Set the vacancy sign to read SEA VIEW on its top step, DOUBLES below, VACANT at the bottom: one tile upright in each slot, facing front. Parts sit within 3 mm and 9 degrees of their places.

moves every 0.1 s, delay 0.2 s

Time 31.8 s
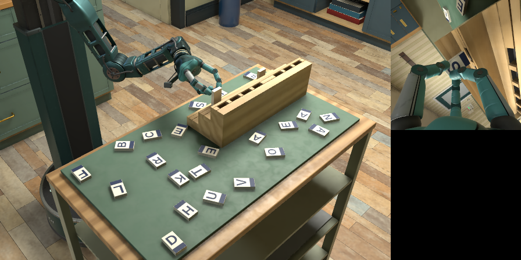C539 R512694539564534431552546572018t500477652i495497638m480512653e425709602

R499509500
R500509500
R500508500
R500507500
hold
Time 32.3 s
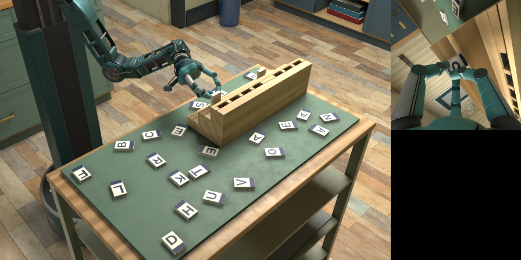C539 R512699539564535431553546572018t500477652i495497638m480512653e423710602

hold
hold
Rt500523488i502501502m529484481
Rt500510494i514508509m515491491
Rt500495499i528516513m498501498
Rt500489500i531518512m491505500
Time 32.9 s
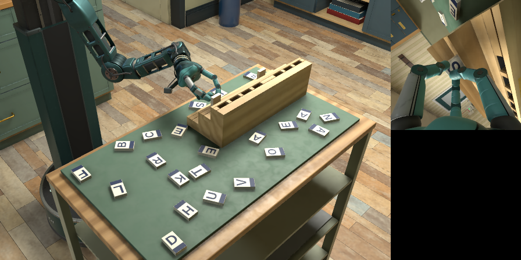C539 R512700539564535431552546572017t500477652i496498639m480512653e423710602

Rt500488501m490506500
Rt500492501
Rm497502501
Rt500501500
Rt500501500
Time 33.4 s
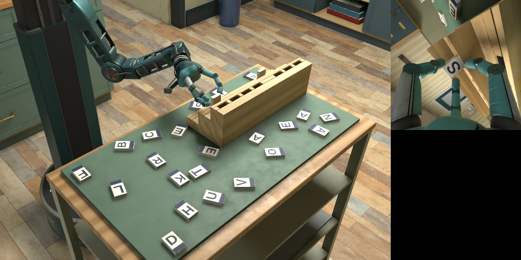C539 R512700539564535431552546572051t500466652i528516652m471517652e423710602

hold
R499500501
hold
hold
hold
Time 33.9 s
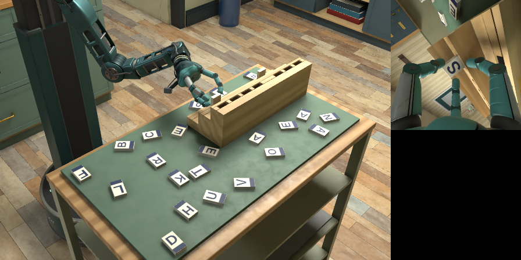C539 R511700539564535431552546572050t500466652i529517652m471517653e423710602

R499499501500500499500
R494494506
R487488511501500499500
R478487510507499496500
R470488503514498493500
R463495492520498494500
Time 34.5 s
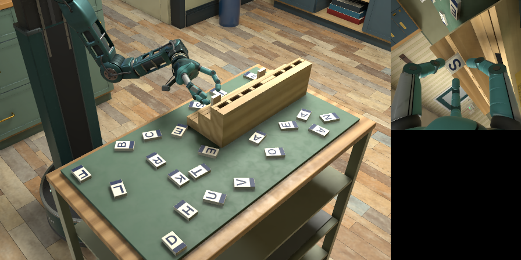C539 R508697542564535432553544573050t500466652i529517652m471517653e420712603

R462501483524497497500
R463506478525495500500
R465508477523493502500
R467509478519492504500
R468509478517490505500
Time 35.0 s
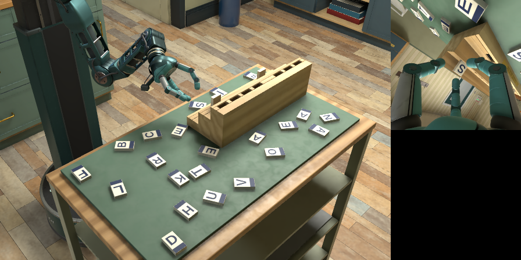C539 R490697536571553453550510586050t500466652i529517652m471517653e413713596

R469510478515488507500
R469510479514486508500
R467513479514484508500
R465518480515482508500
R467526483516483507500
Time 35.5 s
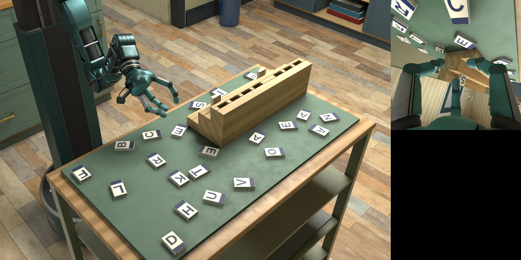C539 R473702525570570486531488594050t500466652i529517652m471517653e410710580

R473533488516486506500
R484533494511492504500
R495528499
R500517501
R501506501
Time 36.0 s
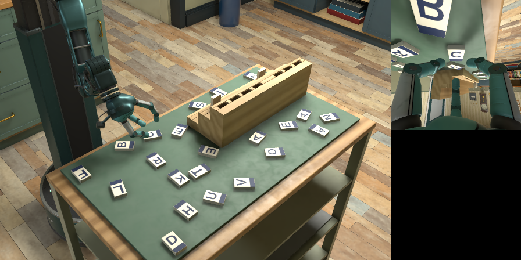C539 R460717520562576519511468594050t500466652i529517652m471517653e404709573

hold
hold
Rt500503500i498499500m503498499
R500499500500501500500t500508500i493496500m508495499
Rt500512500i490494500m511494500
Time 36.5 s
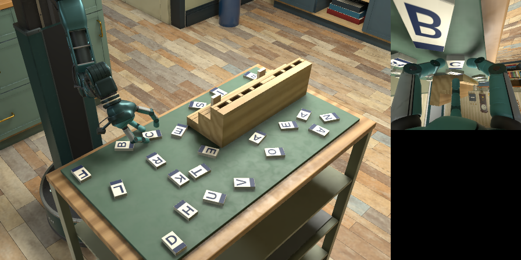C539 R460720520562577519512468594050t500466652i529517652m471517653e404709574

R501499500t500512500i490494500m510494500
Rt500503500i498499500m501499500
Rt500509496i488493494m511494494
Rt500515493i480488489m518490490
Rt500512495i484491492m513492493
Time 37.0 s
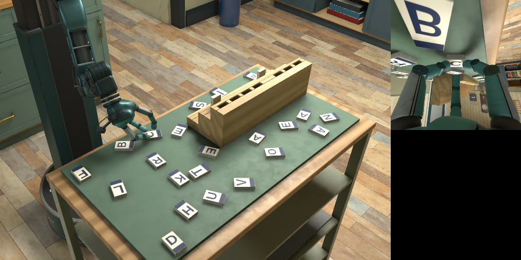C539 R460719520562577518512468594029t500478653i521512653m481511652e404709574

R500499500t500513494i483490491m508496496
R500489500t500511495i484491492m499500501
R502478501500502499500
R509472505502509493500
R517473511504517486500
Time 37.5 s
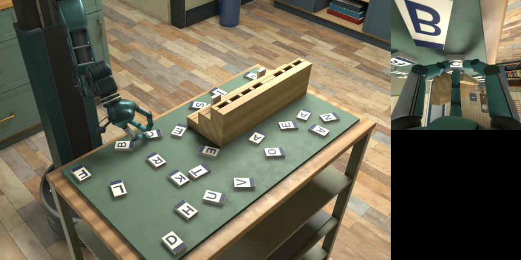C539 R460717520562576518513468594019t500478652i521512653m495503645e405708572

R522478515508522481500
R524483517511524480500
R525488518513524480500
R524490518515523480500
R523491518516522480500
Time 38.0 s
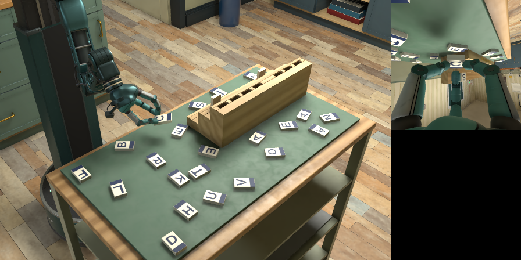C539 R470705526583556501532451581019t500478652i521512652m494504646e405712581

R523492519517521480500
R523493519517519480500
R522494518518518481500
R522494518519518481500
R521494518519517481500
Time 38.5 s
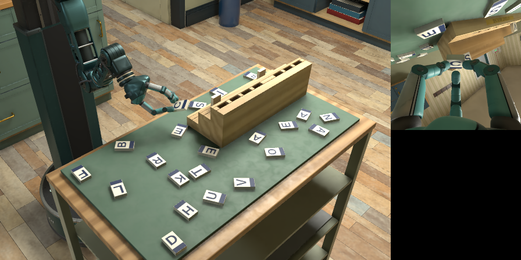C539 R483700535594527479534419549019t500478652i521512652m494504646e402715593

R521495518520516482500
R521495518520515482500
R521496519521515482500
R521496519522515482500
R521495518522514482500
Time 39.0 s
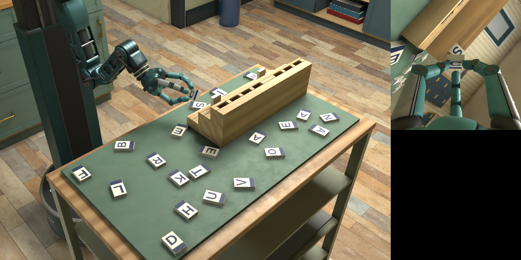C539 R494696544590508457513401509019t500478652i521512652m494504646e402716600

R521495518523514482500
R520497519524513483500
R520497519525513483500t500513494i483490491m502499499
R521497518525513482500
R521497518526513482500t500516493i480488489m504498497
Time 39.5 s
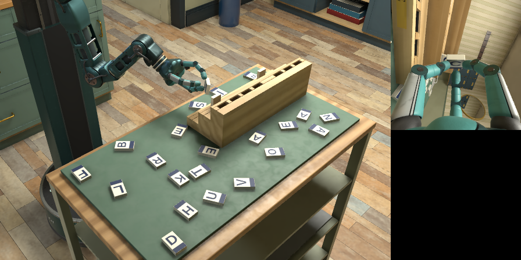C539 R504694554578504438480407469019t500478652i521512652m494504646e407715602

R520497518527513483500t500518492i477487487m506496496
R520498518528513483500t500521489i474485484m508495494
R520498518528512483500t500523488i471483482m508495494
R520499518528512484500t500525486i468482479m508496494
R520500518528512484500m504497497
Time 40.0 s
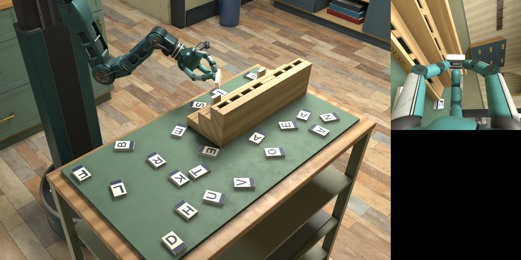C539 R515693563564516425444442441015t500478652i521512652m501499641e416713604

R520501517529512484500m502499499
R520502517529511485500m500500501
R520502517530511485500
R521504517530511486500
R522507516530510486500
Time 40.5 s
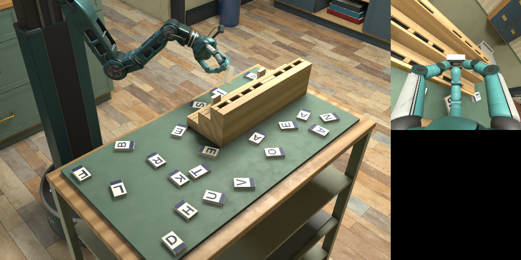C539 R525694572555539426422493438019t500478652i521512653m506497638e427709607

R522511514528510488500
R520516512526509491500
R514520509518506494500
R508523505510503497500t500522489i471483482m497501502
R503516503504501499500t500516493i478488488m491505506
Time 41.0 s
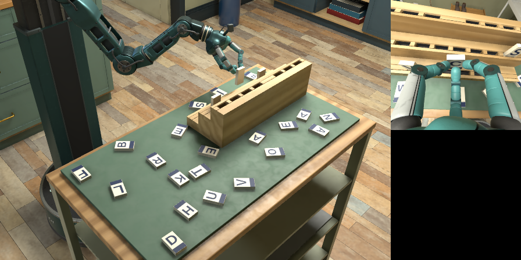C539 R536700580552562441415535461019t500478652i521512653m506497638e434705608

Rt500511495i484491492m486508508
Rm489506507
Rm494503503
R499500499
R499502499501500499500
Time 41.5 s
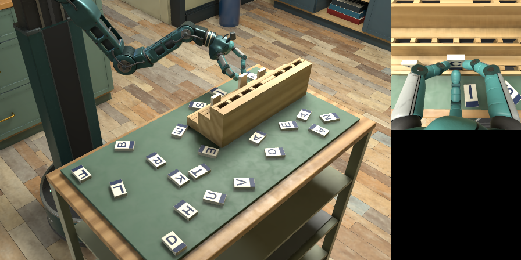C539 R537705581552564444415539464019t500478652i521512653m494504646e433705608

R499504499502500498500
R500505499
R500506499
R500508500
R500509500
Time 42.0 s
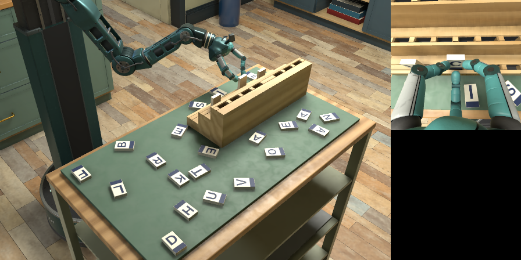C539 R537707581554564445416541465020t500478652i521512653m493504646e431706607

R500509501
R499508501
R499505501
hold
Rt500514494i481489490m503498498
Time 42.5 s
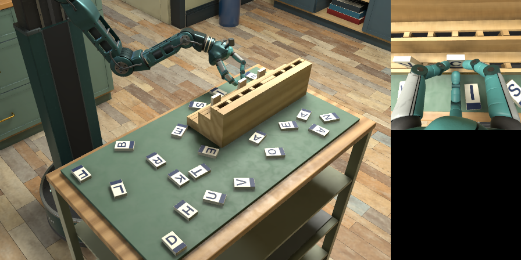C539 R537711581554564445416541465020t500478652i521512653m493504646e430707607

Rt500516492i478487487m506496496
Rt500517492i477487487m507496496
Rt500511495i483490491m498501501
Rt500498499i497498497m483510507
Rt500489500i507504499m473515509
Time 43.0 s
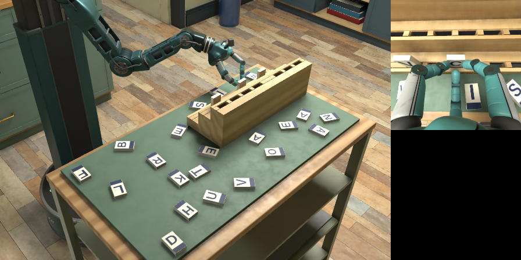C539 R536711581554564445416541465015t500478652i521512653m499501643e430707607

Rt500488500i509505500m477514507
Rt500490501
Rt500496500
R500499500t500500501
Rt500501500
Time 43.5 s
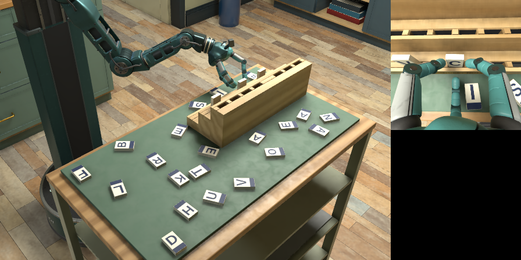C539 R536712581554564445416541465049t500466652i529516652m472516652e430707607

hold
R500499501
hold
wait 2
R493494506
R485487510500500499500
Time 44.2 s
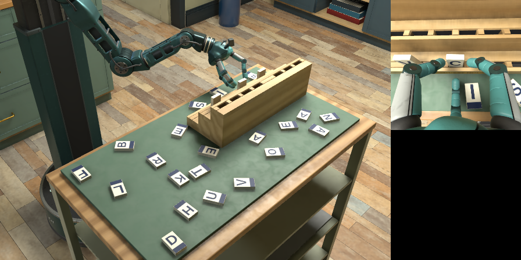C539 R536711581554564445416541465050t500467652i530517652m471517652e430707608

R474481501500501496500
R466480485501502494500
R462485466501503495500
R462492453500505497500
R463496446500506498500
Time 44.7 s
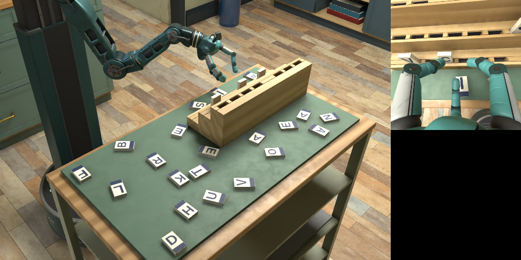C539 R521703574556561444418547468050t500467652i530517652m471517652e420711606

R463497446500507497500
R463497447501507496500
R463497447502508495500
R464497445504510493500
R466499445506512492500
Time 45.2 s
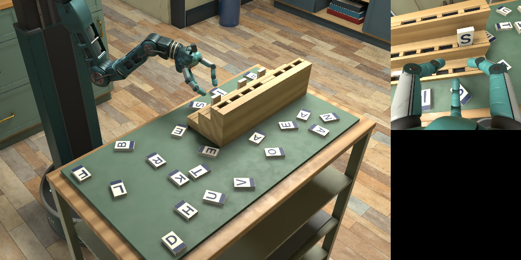C539 R504701549554559439418552478050t500467652i530517652m471517652e408715600

R471501445507513490500
R478504449507512490500
R484505458506510491500
R489504470505507493500
R495503484503504496500
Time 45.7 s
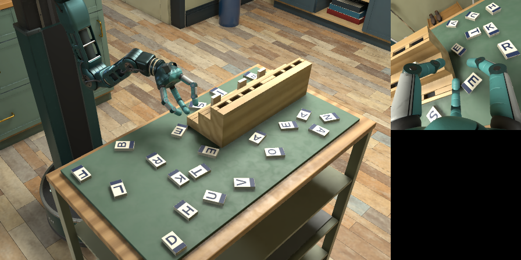C539 R490702522551558436425566501050t500467652i530517652m471517652e404715595

hold
R500500500
hold
B500500499
B500500489
B500500473
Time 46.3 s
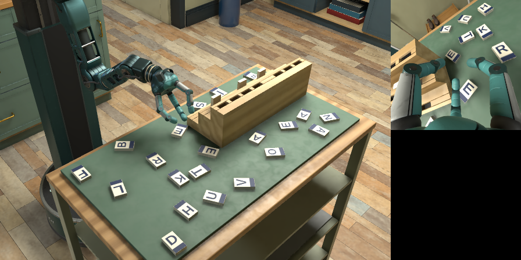C539 R489703518551558436428569505050t500467652i530517652m471517652e404715594

B500500460
R499500499 B500500462
B500500476
B506500493
R502500501 B518500501
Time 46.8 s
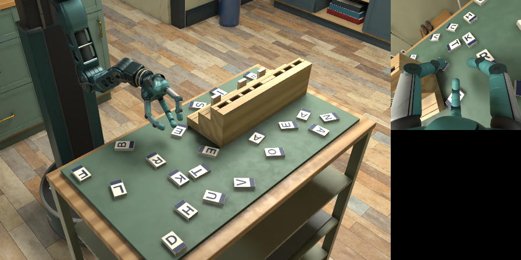C539 R478703507544558431429569512050t500467652i530517652m471517652e401715591

B535500502
R503503497 B548500501
B555500501
B555500501
B549500500
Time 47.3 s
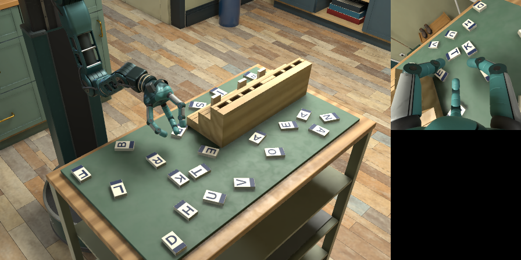C539 R489703492544558431429569513050t500467652i530517652m471517652e413715577

B537500500
B521500500
hold
hold
hold
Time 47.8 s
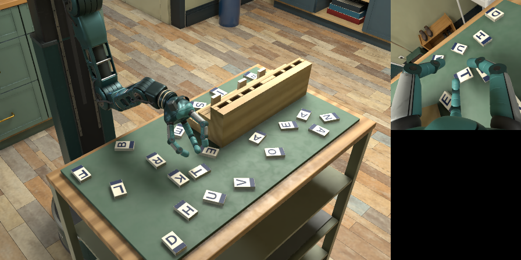C539 R500703479543558431428569513050t500467652i530517652m471517652e423715564

hold
hold
hold
R500500500
hold
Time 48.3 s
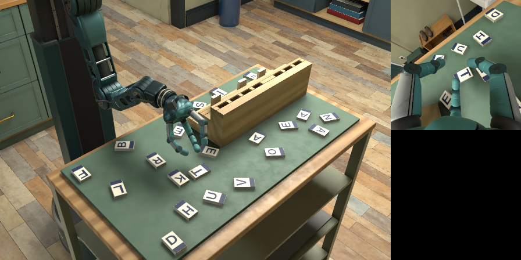C539 R499703480544558431429569513050t500467652i530517652m471517652e423715564

hold
hold
R500499500496499505500
R499498500491497511500
R497496500486495517500
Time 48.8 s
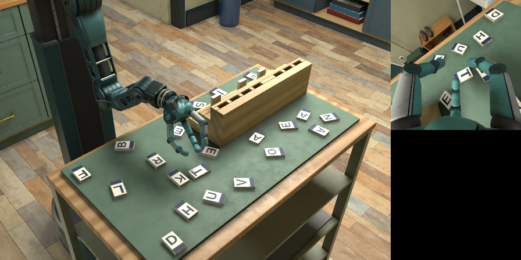C539 R499703480543558431428569512050t500467652i530517652m471517652e423715564

R497495500483494521500
R497495501481492525500
R497495501479491526500
R497494500479490526500
R496494500479490527500
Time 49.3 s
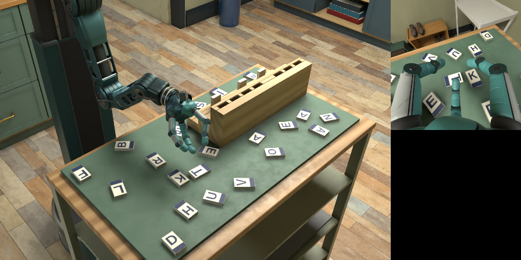C539 R497700480532549419409539487050t500467652i530517652m471517652e424715564

R496494500478489527500
R497495500478488526500
R497495500479488526500
R497494500479487526500
R497494499479487525500
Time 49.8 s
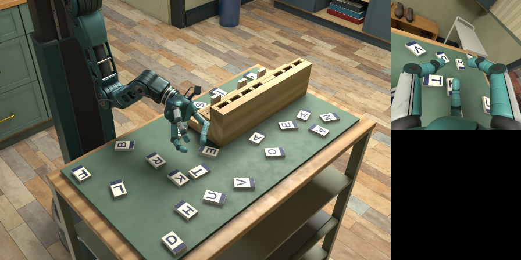C539 R496697480531529410408485464050t500467652i530517652m471517652e423715565

R498495499479486525500
R498495500479486525500
R498495500479485525500
R498495500479484524500
R498495499480484524500
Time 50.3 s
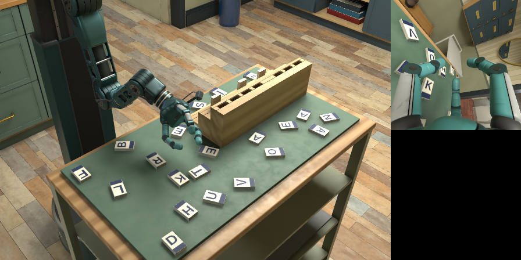C539 R495694480544511411437434460050t500467652i530517652m471517652e423715564

R499495499480483524500
R499496499480483524500
R499496499480482523500
R500497499480481523500
R500498498481480523500
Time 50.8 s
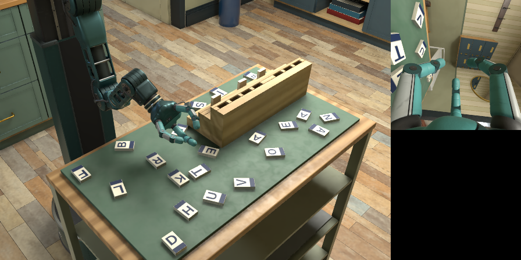C539 R494691480567504426482404479050t500467652i530517652m471517652e423714560

R501499498481480522500
R502501497481479522500
R503502497482478522500
R504503497483477521500
R504504496483476520500
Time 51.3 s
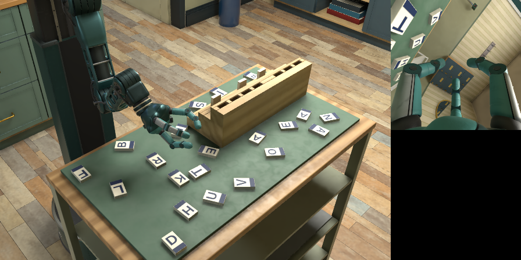C539 R495691480587513452523404515050t500467652i530517652m471517652e425711551

R504506496483475520500
R504507496483475519500
R505508497484474519500
R505509496484474518500
R504510496484473517500
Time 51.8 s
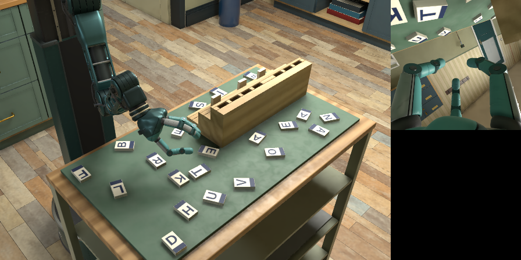C539 R498695479592535485537426555050t500467652i530517652m471517652e429705540

R503512496485472517500
R503512496486472517500
R504513497486471516500
R504515497487471515500
R504518497488470515500
